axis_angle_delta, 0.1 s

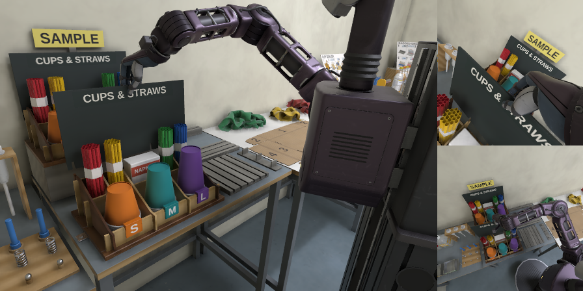R 574 18 293, 21 16 -96, 95 -25 17, 0, tips 13 33 103, 17 46 106, 2 42 105, -11 38 102, -23 40 92. Base. Camera 127 613 452, 29 -87 -39, -94 -33 5

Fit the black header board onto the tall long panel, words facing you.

position: -0.1 0.0 -0.3; thumb: -0.4 2.7 -1.5; index: -0.1 -2.0 -1.0; middle: 0.3 -0.8 -0.4; ring: 0.1 -0.3 -0.2; little: 0.0 0.0 0.0
base: 0.0 0.0 0.0
